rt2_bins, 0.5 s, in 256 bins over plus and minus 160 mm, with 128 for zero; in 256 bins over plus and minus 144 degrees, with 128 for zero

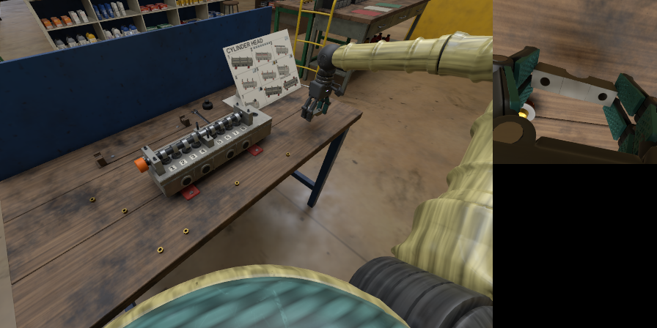R 736 -605 58, 1 0 -100, -22 97 0, 85. Base. Camera 124 -33 570, 63 -26 -73, -38 -92 0

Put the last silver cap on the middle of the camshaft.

0 120 212 187 128 128 146 76 128 128 128
